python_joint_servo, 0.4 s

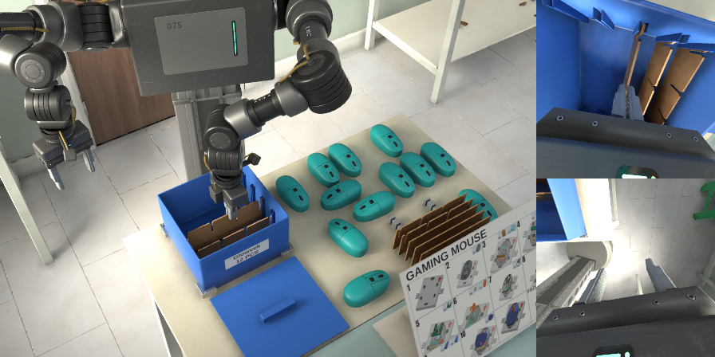R joints 133 50 -123 133 -73 21 -44, 399 -330 1105, 0 0 -100, 53 -85 0, 68. L joints 99 -2 -116 105 -62 3 126, 423 9 920, -1 0 -100, 94 35 -1, 3. Torso joints 783. Base. Camera 1390 -48 2078, -67 11 -73, 18 98 -2
right.servo_j([2.322, 0.867, -2.143, 2.316, -1.278, 0.358, -0.761])
right.gripper.move(0.068)
left.servo_j([1.726, -0.041, -2.028, 1.829, -1.081, 0.047, 2.202])
left.gripper.move(0.003)
torso.move(0.783)
base.move(0.000, 0.000, 0.000)

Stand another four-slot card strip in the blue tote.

right.servo_j([2.321, 0.866, -2.143, 2.315, -1.278, 0.359, -0.762])
left.servo_j([1.692, -0.046, -2.047, 1.806, -1.072, 0.019, 2.184])
left.gripper.move(0.005)
